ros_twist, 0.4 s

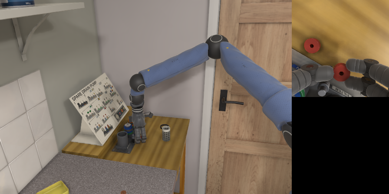R 611 -764 36, 1 0 -100, -9 100 0, 17, tips 0 -21 158, 15 18 160, -15 18 160. Base. Camera 701 365 795, -11 -91 -40, -99 14 -4

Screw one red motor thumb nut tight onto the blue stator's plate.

twist: {linear: {x: 0.032, y: -0.049, z: 0.184}, angular: {x: -0.01, y: 0.00, z: 0.71}}
gripper: {position: 0.002}
thumb: {thumb_x: 0.000, thumb_y: 0.000, thumb_z: 0.000}
index: {index_x: 0.000, index_y: 0.000, index_z: 0.000}
middle: {middle_x: 0.000, middle_y: 0.000, middle_z: 0.000}
cmd_vel: {linear: {x: 0.000, y: 0.000}, angular: {z: 0.000}}
